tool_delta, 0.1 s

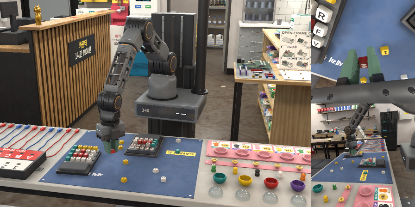R -166 589 1234, 0 100 -1, 83 1 56, 17. Base. Camera 651, 0 31 95, 100 0 0

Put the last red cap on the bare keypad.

R510550498500500471496 B500500500
